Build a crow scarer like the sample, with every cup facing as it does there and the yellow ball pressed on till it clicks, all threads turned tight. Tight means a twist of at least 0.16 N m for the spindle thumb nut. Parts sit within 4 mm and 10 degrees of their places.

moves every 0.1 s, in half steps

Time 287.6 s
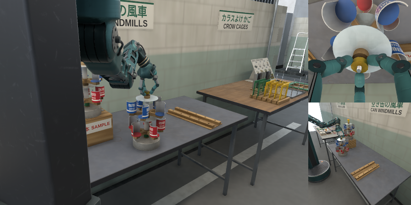C518 R490582541498597523400499495029t500477652i520512653m480511652e468548465

R506500498500390500500i502501499m498501500
R506500500500390500500
R506500502502394500500
R504500502502416500500t500499501i501501501m499501501
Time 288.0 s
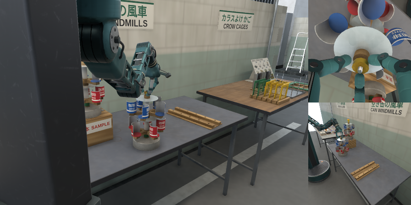C518 R491581541482597515433500425034t500475651i522513652m478513652e476553461

R502500502500444500500
R500500500500472502500t500498501m498501501
hold
hold
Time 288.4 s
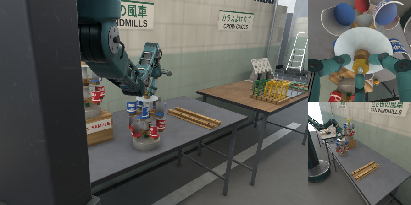C518 R491581541478597511455500411037t500473652i523513653m477513653e480552461

R500502500500500500500
hold
hold
Rt500503500i497499500m503498500
Rt500505500i496497500m505497500
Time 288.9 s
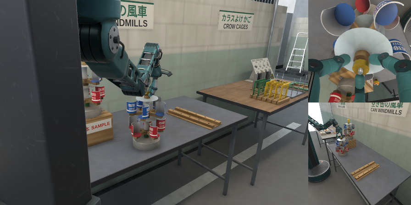C518 R491582541478597511455500411037t500473652i523513653m477513653e480552461

hold
Rt500505500i495497500m505497500
Rt500503500i499499500m502499500
Rt500503498i494497497m506496497
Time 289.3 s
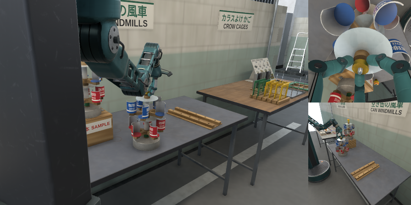C518 R491582541478597511455500411027t500479652i520511653m481511653e480552461

Rt500508496i487493493m513493493
Rt500513493i480489488m520489488
R500498500500504500500t500513494i480489489m520488488
R500498500500524500500
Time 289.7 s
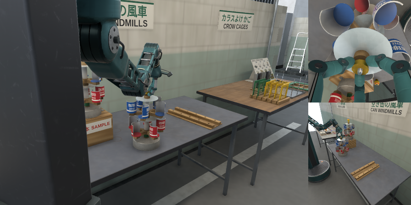C518 R491582541479597511452500412023t500482651i518510651m482510652e480552461

R498498498500550500500t500511495
R498498498500576500500
R496498498500592500500
R496498498500598498500
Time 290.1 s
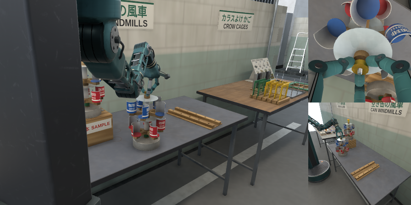C518 R491582541488597521413499451023t500482651i518510651m482510652e474554461

R494498498500600498500
R494498500500602500500
R494496502500598500500
R496496502500582498500
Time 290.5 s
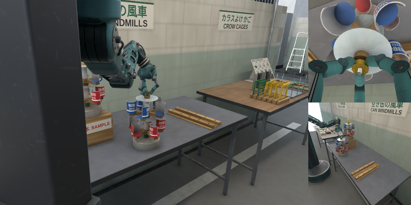C518 R491582540505597523402500520023t500482651i518510652m482510652e467546466

R496496502500560498500
R498496502500532500500
R498496502500512500500
hold
